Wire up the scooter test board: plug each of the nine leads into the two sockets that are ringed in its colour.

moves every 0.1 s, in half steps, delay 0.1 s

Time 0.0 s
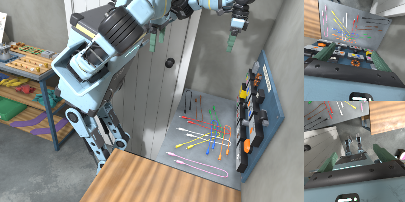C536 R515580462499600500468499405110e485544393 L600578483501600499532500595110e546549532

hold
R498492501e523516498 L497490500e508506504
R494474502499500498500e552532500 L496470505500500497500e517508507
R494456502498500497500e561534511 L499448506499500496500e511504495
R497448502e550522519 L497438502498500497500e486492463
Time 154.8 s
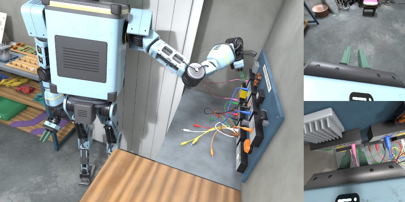C536 R646634511548586482468498405022e565615476 L349774497466555424416519551022e360667540

R431448492501484504511
R424460483501464509500e467512460
R424476475502450513500e456500441
R427490473502442516500e452496439
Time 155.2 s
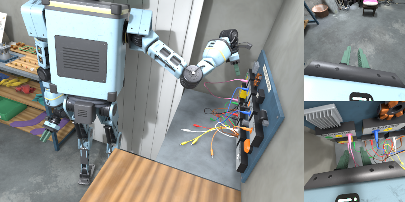C536 R632624509547588492487498401033e558617467 L349774497466555424416519551022e360667540

R436504475500438517500e457500452
R445518478497436517500
R452532480494436516500
R461544483494436516500
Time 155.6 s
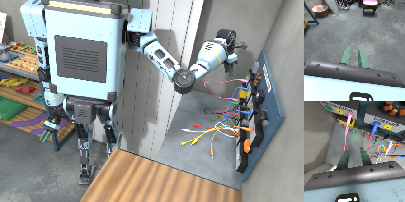C536 R618626504535593510533498406033e549618458 L349774497466555424416519551022e360667540

R471552486493438515500
R480560489490438514500
R485566493489438512500
R492576496488440511500
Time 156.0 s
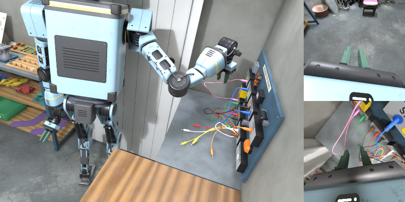C536 R612638501517597517573500431033e545619455 L349774497466555424416519551022e360667540

R496586498489450508500
R501596502492466503500
R504602502496480501500e489534512
R506604505e489544520
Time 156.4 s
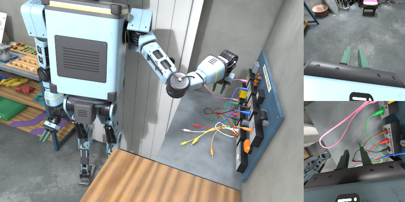C536 R612658501506599515591500458033e543622456 L349774497466555424416519551022e360667540

R509602509500498500500e491542521
R511598509
R511586509
R509562506
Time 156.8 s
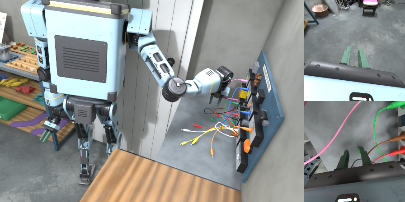C536 R613680502505599515592501461033e542630461 L349774497466555424416519551022e360667540

R505536504
R502516503
hold
hold
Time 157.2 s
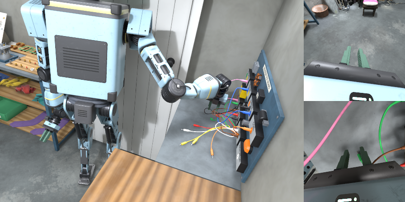C536 R614687503506599515592501461033e542632462 L349774497466555424416519551022e360667540

hold
hold
R499510496494500502496
R500522493491500504500
R501530492491500504500
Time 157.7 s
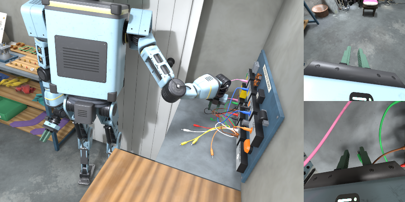C536 R614688503505599512592500461029e543632463 L349774497466555424416519551022e360667540

R499532488491500504500
R496526481
R496520473498500501500
R494512467
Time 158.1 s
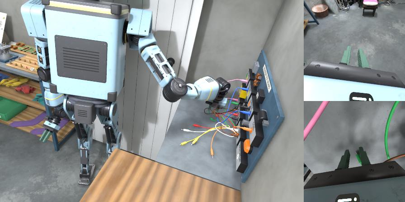C536 R614695499502600507592501461029e543632463 L349774497466555424416519551022e360667540

R496506466
R496502471
R497500478
R496500488
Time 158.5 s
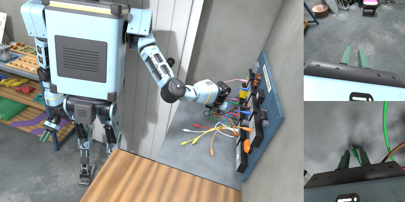C536 R613696493502600507592501461029e541631461 L349774497466555424416519551022e360667540

hold
hold
R501500502500500500471
hold
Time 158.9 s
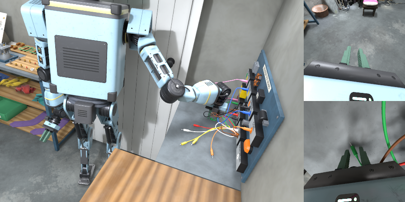C536 R613696492502600507592501461029e541631461 L349774497466555424416519551022e360667540

R500500500
hold
hold
hold
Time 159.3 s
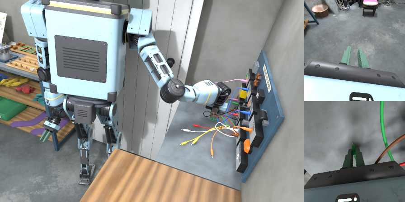C536 R613696492502600507592501461010e541631461 L349774497466555424416519551022e360667540

hold
R503496518
R505490535
R507472551
R505452555
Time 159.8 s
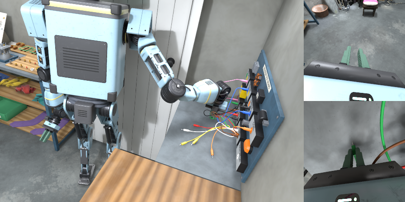C536 R613694497502600507592501461010e543631463 L349774497466555424416519551022e360667540

R500432542502500499500
R497420524504500499500
R496416512514500495500
R499416508520500491500
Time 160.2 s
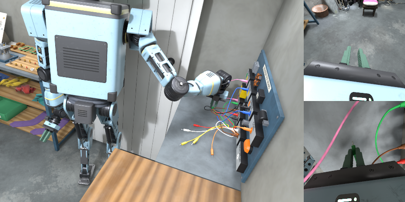C536 R614679505504599509592500461010e545628461 L349774497466555424416519551022e360667540

R496418505526500489500
R497418507532500487500
R497418507534500486500
R498418511531500485500
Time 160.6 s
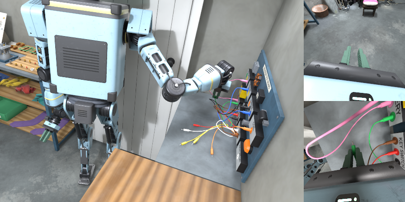C536 R613660506513594530592500460010e539629458 L349774497466555424416519551022e360667540

R500420517528506488500
R502422520525514490500
R505428528516528491500
R507440534508540494500
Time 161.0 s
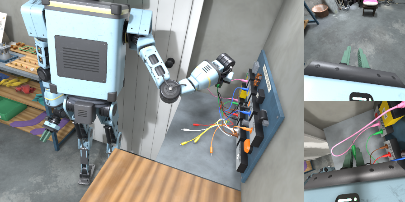C536 R613643510524585546588500453010e537631458 L349774497466555424416519551022e360667540

R510454539503548498500
R513466540502550499500
R514474541500552500500
R514480541500554500500e539496531
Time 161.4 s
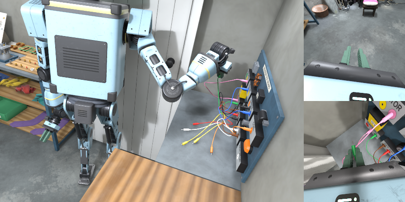C536 R616634518541584536566499425010e543630461 L349774497466555424416519551022e360667540

R516486540500554500500
R519492541500552500500
R522494541500552500500
R525498539501554502500
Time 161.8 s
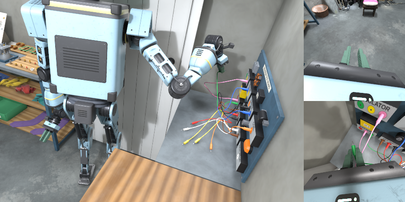C536 R620631527552584516531498405010e553628470 L349774497466555424416519551022e360667540

R531500537503554500500
R536504533500552500500
R546510527500550500500
R555514520500546500500
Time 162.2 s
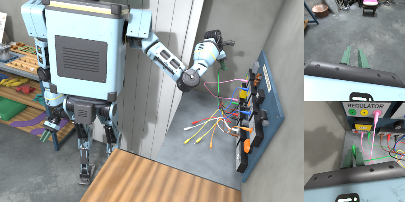C536 R627632535554584494492498400010e565622482 L349774497466555424416519551022e360667540

R568516506500536500500
R576516493502524499500e525472529
R572512484502512499500e516476516
R562508481
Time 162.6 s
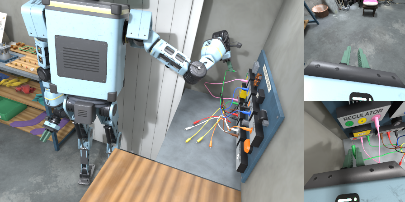C536 R642635535551584481468498405010e571616489 L349774497466555424416519551022e360667540

R546504485
R529504489
R515500494
hold
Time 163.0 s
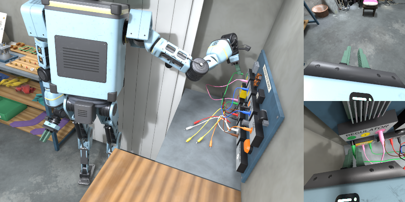C536 R651636532551584481467498405010e572614491 L349774497466555424416519551022e361667539

hold
hold
hold
R503500500
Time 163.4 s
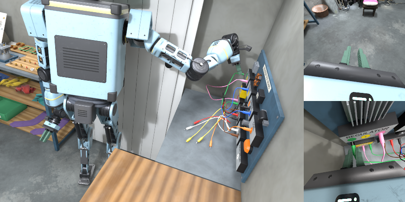C536 R651636532551584481468498405010e572614491 L349774497466555424416519551022e361667539

R507500500
R509500499
R510502498
R510500498
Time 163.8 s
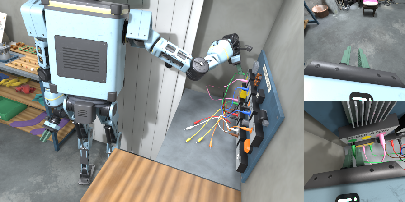C536 R653636531551584481468498405010e572614491 L349774497466555424416519551022e361667539

R510498498
R512498496
R517500496
R517500496
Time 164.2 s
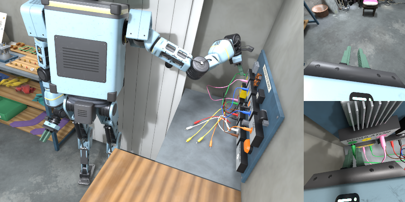C536 R654636531551584481468498405010e573613492 L349774497466555424416519551022e361667539

R517500496
R521500495500500497500
R524500493
R526502492500500497500
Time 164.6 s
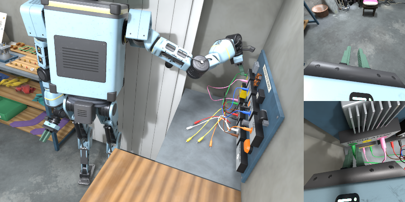C536 R655636530549585481468498405010e573612493 L348774497466555424416519551022e361667539

R523502491
R504504499500500500500
hold
hold
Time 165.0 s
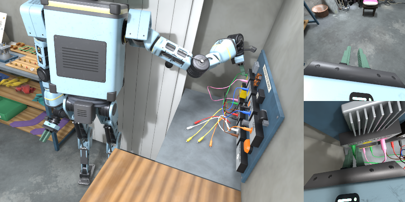C536 R656636530548586482467498405010e574612493 L349774497466555424416519551022e361667540

hold
hold
hold
R502504499
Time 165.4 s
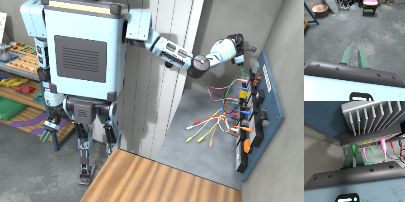C536 R656636530548586482468498405010e573612493 L349774497466555424416519551022e361667539

R497504500
hold
hold
hold
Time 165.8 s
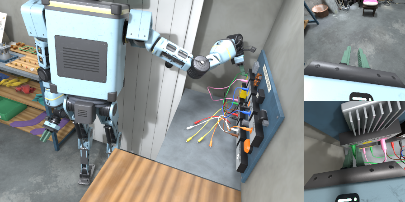C536 R656636530549585482468498405010e573613493 L349774497466555424416519551022e361667539

hold
R500500500500500500500
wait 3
R500500500500500500512
hold
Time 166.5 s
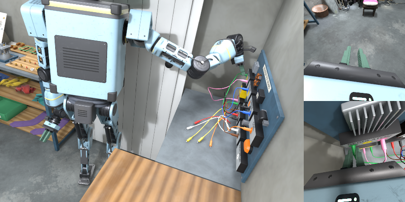C536 R656636530549585482468498405011e573613493 L349774497466555424416519551022e361667539

hold
hold
R494496502
R482484503499500498500
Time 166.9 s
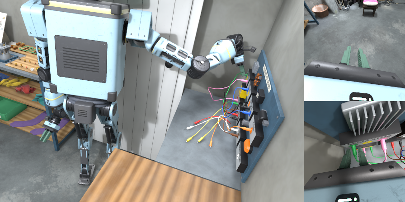C536 R655636530549585482468498405022e573613493 L349774497466555424416519551022e361667539

R461474500497500495500
R431468490496500491500
R409472476495500486512
R395488459494500485500e448546434
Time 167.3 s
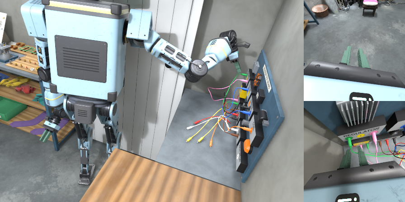C536 R642630528555581480468498405032e568619486 L349774497466555424416519551022e361667539

R390508445496502488500
R393522436498502494500
R399530429e420536424
R405536425500500507500e416502405
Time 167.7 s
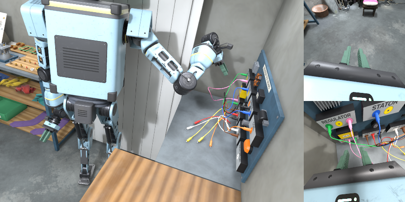C536 R619633515560577478468499405034e552629470 L349774497466555424416519551022e361667539

R408544418503500515500e408490404
R413548415505500518500e395508425
R422552413505506518500e391522447
R429556410507516517500e393522463
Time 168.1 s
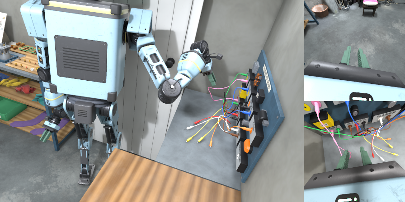C536 R600643497551584480466498406034e530630453 L349774497466555424416519551022e361667539

R435558408507528517500
R442560411509540516500
R448564412509550516500e431514492
R456566413510556515500e444496486
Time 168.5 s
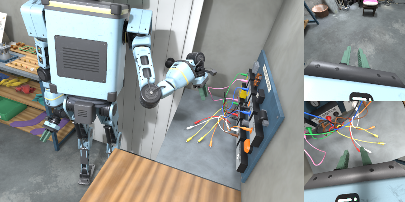C536 R587656478534590474441499419034e511635449 L349774497466555424416519551022e361667539

R465566412512558514500e455502495
R473566414514558512500e465518510
R486570414514556510500e479522515
R503574414513550508500
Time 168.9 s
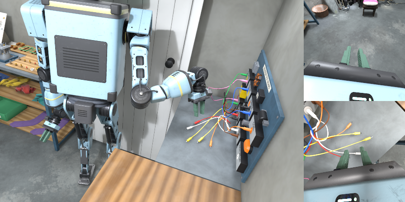C536 R581671458514595473413499451034e503637450 L349774497466555424416519551022e361667539

R526574418511542505500
R552564431507528503500
R567548450504516502500
R561526472
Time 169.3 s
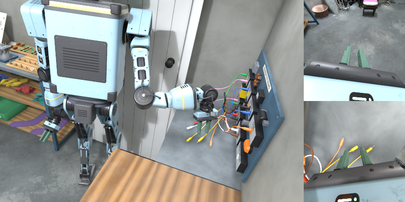C536 R590685443504597477404498473034e511639453 L349774497466555424416519551022e361667539

R542510487
R519502496
hold
hold
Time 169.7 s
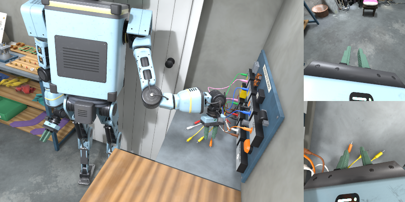C536 R595686442504597477404498474034e516638454 L349774497466555424416519551022e361667539

R513512501499498498500
R523524501496498498500
R524534503495498496500
R520540503
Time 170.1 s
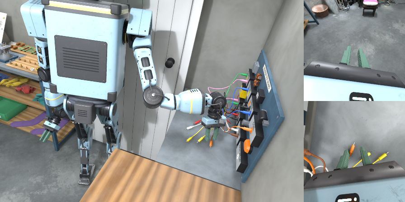C536 R599691442506597475404499472034e519640456 L349774497466555424416519551022e361667539

R513534501499498498500
R506524501
R500512500
hold
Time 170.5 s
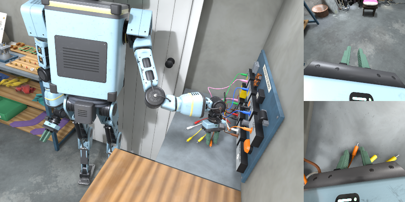C536 R600697442507596475404499472034e520641457 L349774497466555424416519551022e361667539

hold
R500500500500500500466
hold
hold
hold
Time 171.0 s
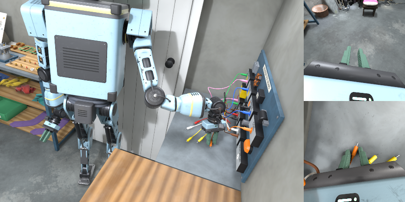C536 R600697442507596475404499472012e520641457 L349774497466555424416519551022e361667539

hold
hold
hold
hold
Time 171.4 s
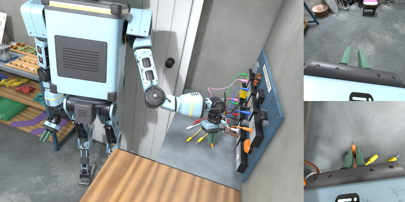C536 R600697442507596475404499472010e520641457 L349774497466555424416519551022e361667539

R498484494
R492464489
R485442482
R479424478
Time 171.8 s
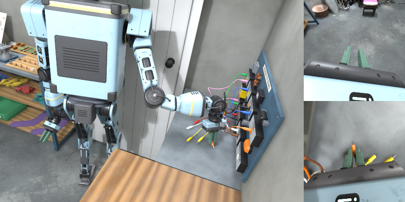C536 R599692440507596475404499472010e518639455 L349774497466555424416519551022e361667539

R478412479499500498500
R478410486497500500500
R479410495492500499500
R483412504485498496500
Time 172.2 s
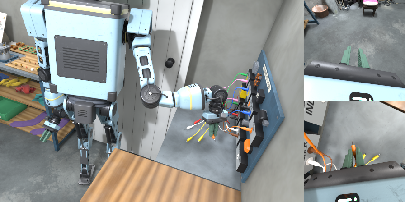C536 R594672437508596473404500472010e514633449 L349774497466555424416519551022e361667539

R488414511481486494500
R493418517478470493500
R499428523480460492500e476464473
R504438529483452493500
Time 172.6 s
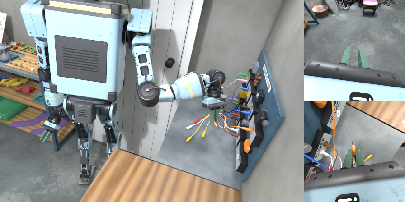C536 R592654440518590461410499457010e510626444 L349774497466555424416519551022e361667539

R507446531486448490500
R513450535488446489500
R519454538491448491500
R527458542494448492500e497506502
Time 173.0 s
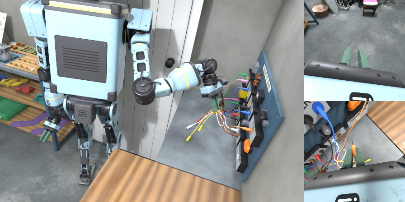C536 R594642447539584463433499426010e505621440 L349774497466555424416519551022e361667539

R541466544495448493500e516520513
R556472541498454497500e542522517
R572482532499468498500e563510517
R583496520500484500500
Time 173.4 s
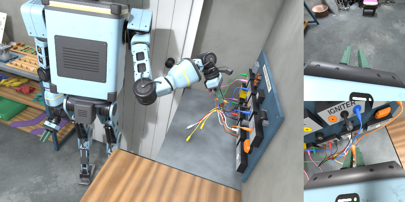C536 R605635456553582478463499407010e514624443 L349774497466555424416519551022e361667539

R578504506500494500500
R565504495
R546504492
R529502492e524506513
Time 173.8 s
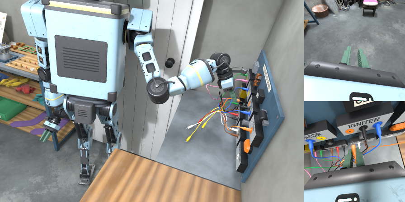C536 R620636457554582481468499405010e525622445 L349774497466555424416519551022e361667539

R514500495e512510511
hold
hold
hold
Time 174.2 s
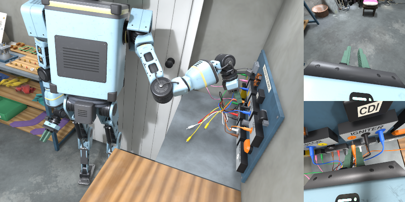C536 R623636456554582481468499405010e527623447 L349774497466555424416519551022e361667539

hold
hold
hold
hold
